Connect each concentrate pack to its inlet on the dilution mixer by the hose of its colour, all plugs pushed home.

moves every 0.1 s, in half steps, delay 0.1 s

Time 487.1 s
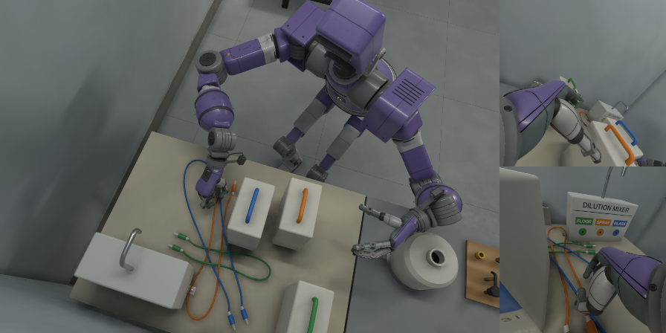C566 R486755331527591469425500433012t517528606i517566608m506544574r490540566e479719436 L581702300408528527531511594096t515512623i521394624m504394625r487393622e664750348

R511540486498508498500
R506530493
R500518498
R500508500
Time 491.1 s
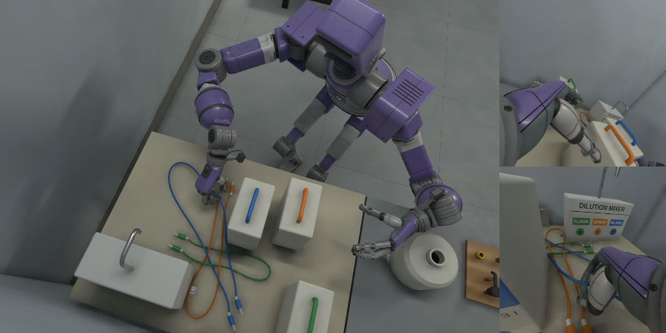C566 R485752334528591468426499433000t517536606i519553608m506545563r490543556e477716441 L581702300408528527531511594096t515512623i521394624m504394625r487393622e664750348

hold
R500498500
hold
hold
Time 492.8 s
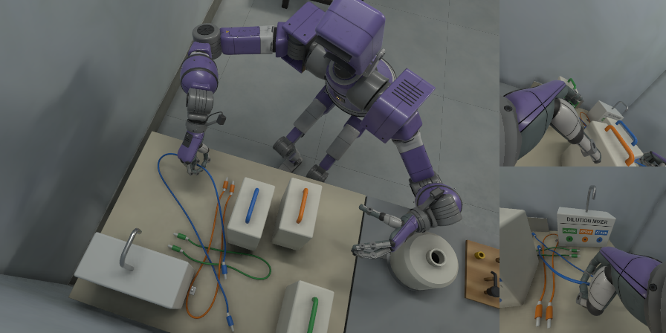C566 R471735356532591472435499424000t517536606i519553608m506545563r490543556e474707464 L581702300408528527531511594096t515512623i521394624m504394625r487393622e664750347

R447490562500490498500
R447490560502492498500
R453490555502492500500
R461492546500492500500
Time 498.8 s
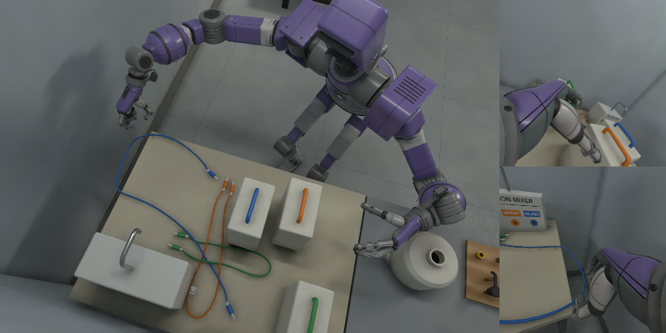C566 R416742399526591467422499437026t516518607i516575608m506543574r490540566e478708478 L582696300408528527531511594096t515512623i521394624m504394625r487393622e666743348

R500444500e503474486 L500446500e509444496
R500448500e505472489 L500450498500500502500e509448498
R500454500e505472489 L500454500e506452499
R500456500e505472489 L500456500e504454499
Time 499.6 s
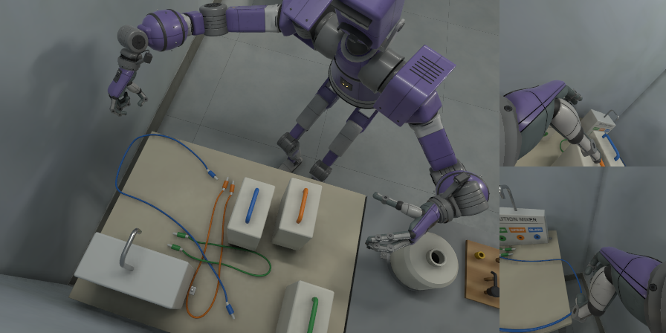C566 R416722399526591467422499437026t516518607i516575608m506543574r490540566e480696474 L581676300408527527531511594096t515512623i521394624m504394625r487393622e668723347

R500462500e506474485 L500462500500500498500e502456500
R500472500e507476485 L500472500e503462507
Re507488487 L500486498e503476507
R500502500500500498500
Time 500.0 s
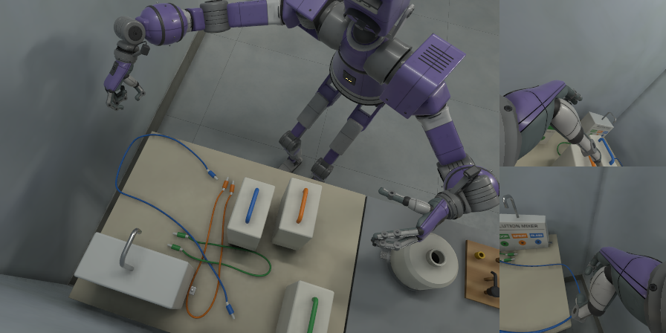C566 R416716399526591467422499438026t516518607i516575608m506543574r490540566e481692471 L581670300408528527531511594096t515512623i521394624m504394625r487393622e669715348

L498502500
hold
hold
hold
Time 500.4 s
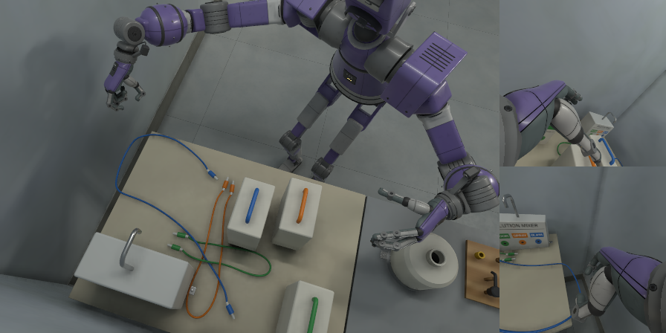C566 R416717399527591467422500437026t516518607i516575608m506543574r490540566e481692471 L581671300408528527531511594096t515512623i521394624m504394625r487393622e669715348

hold
Li501500500r500511501
Li502500500m501500500r500542494
Lm502500500r502564467
Li502500500r503553448
Lr503525455
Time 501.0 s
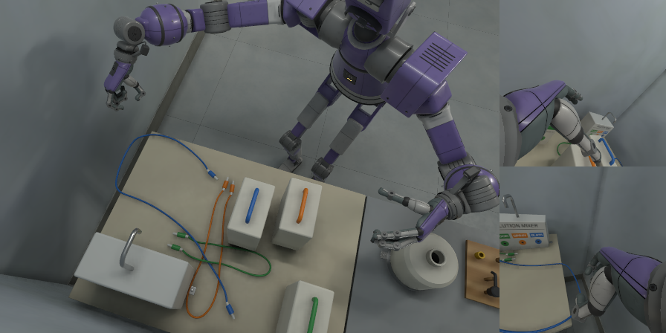C566 R416717399527591467422500437026t516518607i516575608m506543574r490540566e481692471 L581670300408528527531511594096t515512623i523395624m505394625r488448604e669715348

Lr501503475
Lr500500491
Li500502501r500500496
R507502497t501505500i501495500 L498500502498500498500t500494501i500509501m500506500r500500498
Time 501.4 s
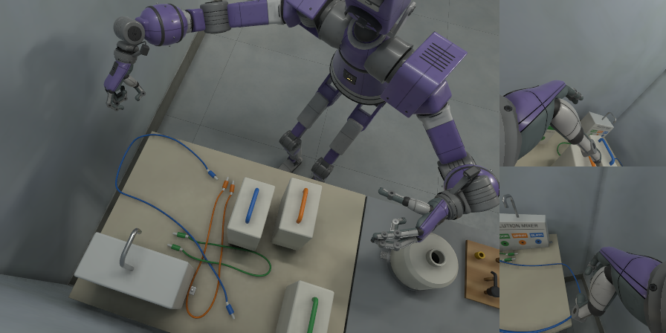C566 R416717399527591467422500437026t516518607i516575608m506543574r490540566e481692471 L581670300408528527531511594096t515512623i524395624m506394625r490460567e669715348

R516504491500498500500 L493502503495502497500t500489501i500514501m500512500
R531506480i501495500 L485506505489506493500t500488501i500512500m500512500
R546508471498496500500i500495500 L476508507483510492500t500487500i500510499m500512500
R562514463498496498500i500496500 L469510511478512489500t500487500i500511500m500512500
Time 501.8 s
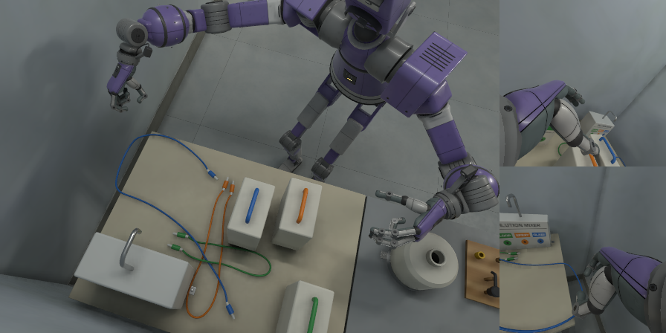C566 R421718396527591467423500437019t517523607i517570608m506543574r490540566e482694473 L579672300410533528534515593079t515501624i524409625m506405625r490460566e669714346

R576518456498494498500t500498500i500499500 L462510514473514485500t500487500i500512500m500512500
R583526451498494498500t500506498i501492497m500500498r500500499 L457512517469516485500t500487500i500513500m500512500
R585532450497494497500t500502500i500499500m499500500r500500501 L457512517467516484500t500489500i500512500m501512500
R583538451497494497500t501504500m500500501 L457514517469516485500t500490500i500505500m501512500
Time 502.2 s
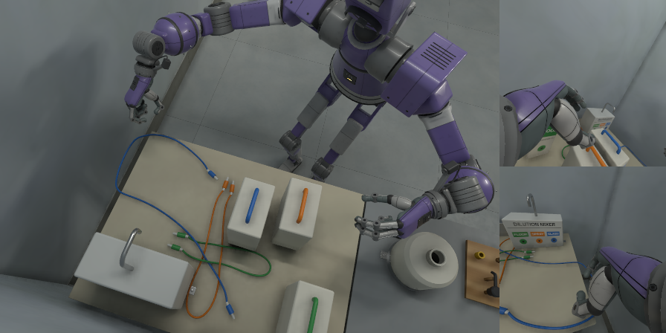C566 R436722387529590467425500434014t517525606i518564606m506543573r490540565e485700476 L571675304417547529546529584048t515485624i524424625m506420625r490460566e668709342

R583540451497494497500t500504499i500497499m500500501r500501500 L457512517469516483500t500493500i500505500m500505500
R585544452498492498500t501512496i502489495m500500497r500500497 L455514516469516483500t500498500m500504500
R581546453498494498500t500501500i500499500m500500499r500500499 L457514517469516485500t500501500i500501500m500501500
R578550454498494498500i499505502m500500501r500500501 L457514517469516485500t501492498i499504499m500506498r500500499
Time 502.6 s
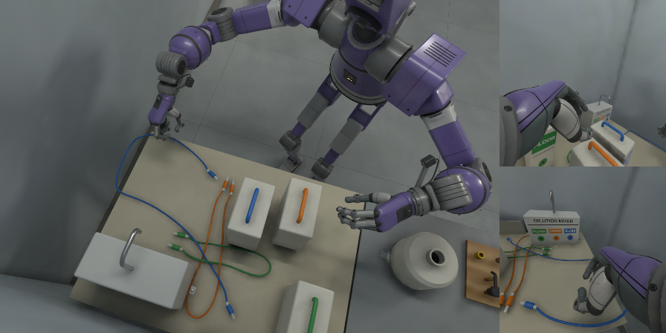C566 R454731377532589467428500430003t517533604i519559604m506543573r490540565e488707475 L562678307427563526559540570034t515478624i524430625m506429625r490460566e667702336

R574552455497494497500r500500502 L457512517469516485500t500498500i500501500m500501500r500500499
R569556458497494497500 L455512516469516485500t500493499i500504499m500504499
R557558466498496500500 L457514517469516485500t499502501i500498501m500498501r500500501
R543554475500496500500 L457514519469516485500r500500501
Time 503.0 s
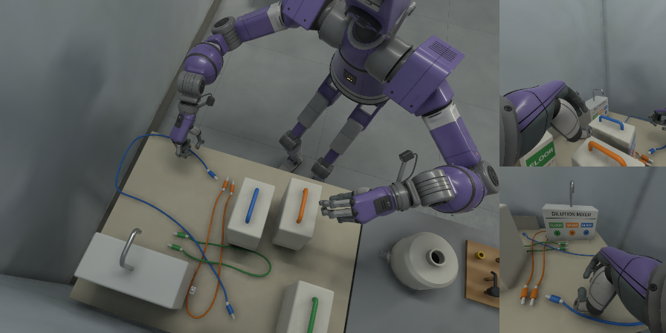C566 R469742368535588467431500428011t517528606i517566607m506543574r490540566e492714472 L554681310438576518572546552026t515473624i524433625m506432625r490460565e662696330

R529546482 L457514519469516485500
R517534489 L457514519469516485500
R508524494 L457516519469516485500t500501500
R503514497 L457516519469516483500
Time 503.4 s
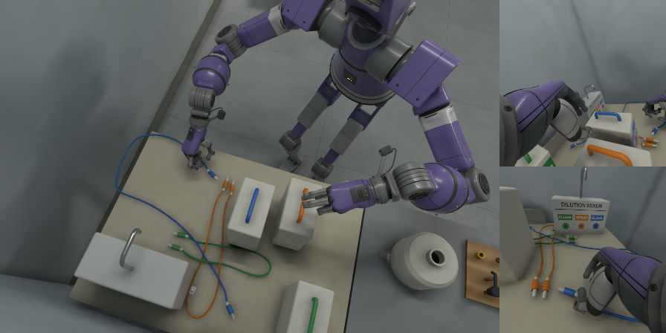C566 R474751364535588468432500427012t517528606i517566607m506543575r490540566e494718470 L545685314448585506582547532030t515476624i523430626m506430625r490460566e651696325

L456516521469516483500
L456514521469516485500
L456516521469516485500
L457516519469516485500
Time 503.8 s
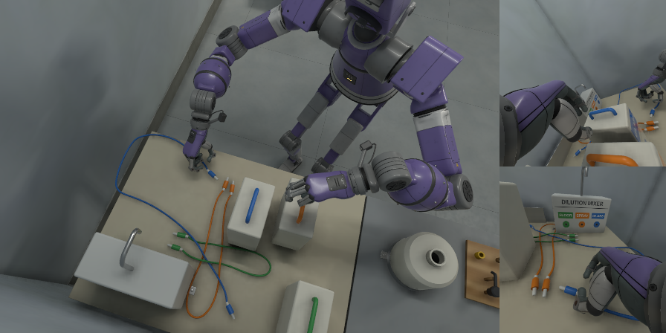C566 R475752364535588468432500427012t517528606i517566607m506543575r490540566e495719470 L536689317459591491590542512031t515476624i523430626m506430625r490460566e638696322

L457516519469516485500
L456516521469516485500
L458516521469514485500
L459518519469516483500
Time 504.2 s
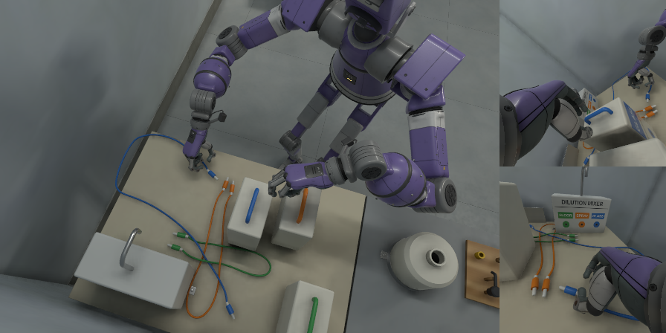C566 R475752364535588468432500427012t517528606i517566607m506543575r490540566e495719470 L528692321467591475595532493031t515476624i523430626m506430625r490460566e626695320

L459518519469516483500
L459516517471514485500
L465514517474512488500
L475510513481510492500
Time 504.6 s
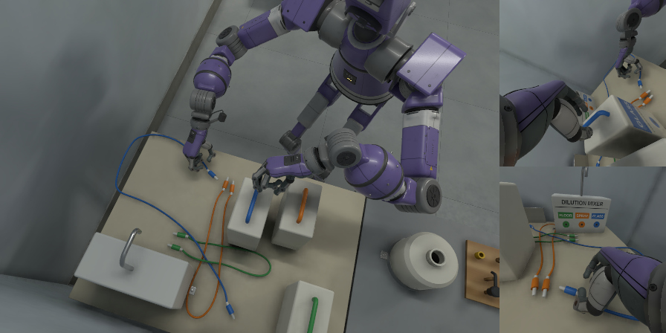C566 R474752364535588468432500427012t517528606i517566607m506543575r490540566e495719470 L519695324474587458596518477031t515476624i523430626m506430625r490460566e615694320

L484508509487508493500
L491504504493504496500
L496502501
hold
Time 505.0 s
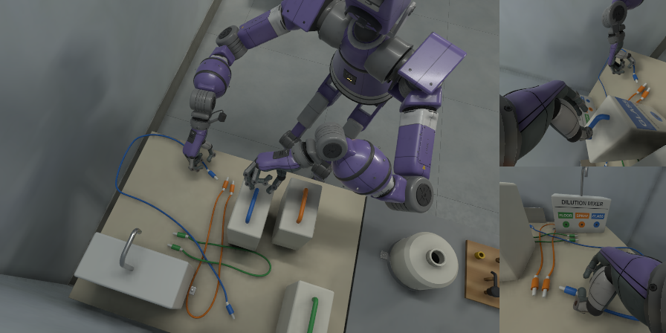C566 R474752364535588468432500427012t517528606i517566607m506543575r490540566e495719470 L516697325476584452595511472031t515476624i523430626m506430625r490460566e612693320

hold
L500502500
R503508497500498500500 L497510495
R508516492500496500500 L494520490
R515530487502492502500 L489534483
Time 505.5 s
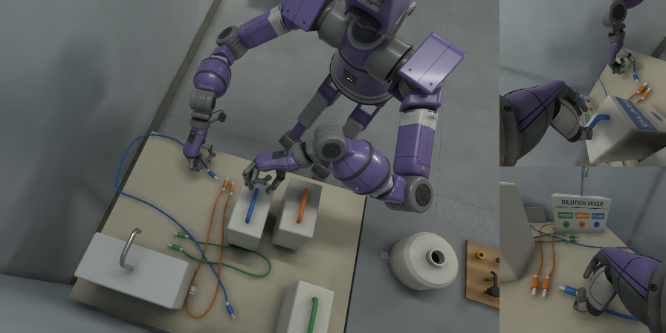C566 R475753363535588468433500426012t517528606i517566607m506543575r490540566e495719469 L516698325476584452595512472031t515476624i523430626m506430625r490460566e612694320

R516540483503492505500 L488542479500502500500
R516540483503494505500 L489542477
R513536487503494503500 L490538479
R508526494 L491530484
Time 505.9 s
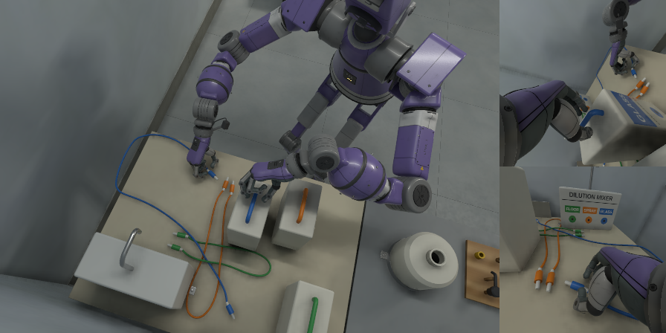C566 R478761360534589471436500423012t517528606i517566607m506543575r490540566e497722465 L513706320475584453595511471031t515476624i523430626m506430625r490460566e614698322

R502516498 L494526490
R502508500 L497520495
L498520498
R498502498 Lt503500500
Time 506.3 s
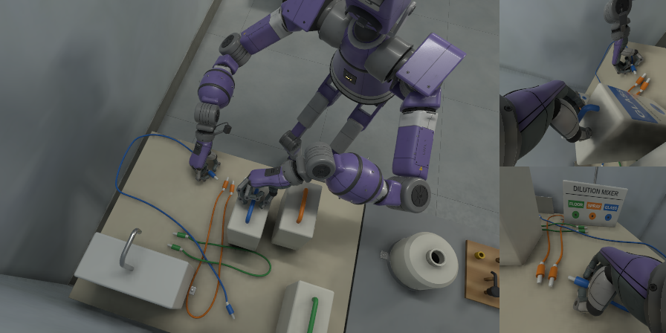C566 R479763360535590472437500422012t517528606i517566607m506543574r490540566e498722465 L513709319475584452595512471031t513476624i523430626m506430625r490460566e614699322

Li501500500
Li502500500
Lt504500501
Lt505500501
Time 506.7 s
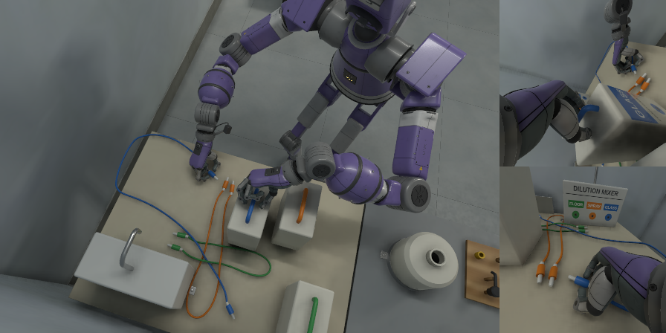C566 R479764360535590472437500422012t517528606i517566607m506543574r490540566e498722465 L512709319474584452595512471031t513476624i523430625m506430625r490460566e614699322

hold
R497502497 Lt505500501
Rm500501500
Lt506500501
hold
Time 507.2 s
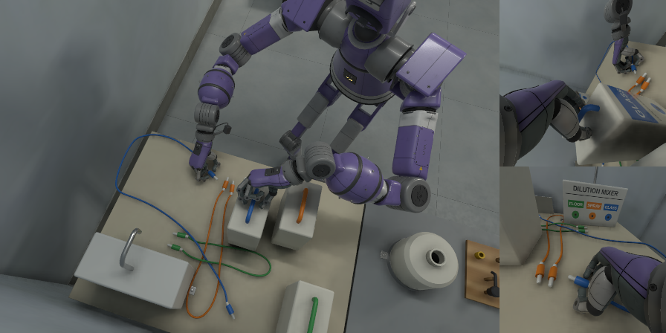C566 R479764360535590472437500422012t517528606i517566607m506544574r490540566e498722465 L512709319475584452595512471031t513476624i524430625m506430625r490460566e614699322

hold
Lt507500500
Rm500499500 Li501500499
Rt500505500i500495500
Lt507500500
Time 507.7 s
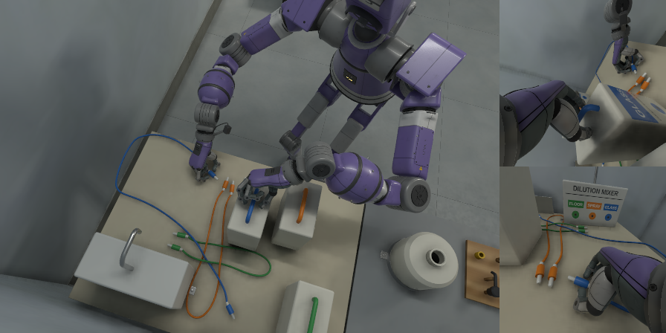C566 R479764360535590472437500422012t517528606i517566607m506544574r490540566e498722465 L512709319475584451595512471031t514476624i524430625m506430625r490460566e614699322

Lt508500500
Ri500495500 Li500500501
R498502498t500496500 Lt506500501i500498501
Rt500499499i500498499 Lt503494499i499501500m500503499r500500499
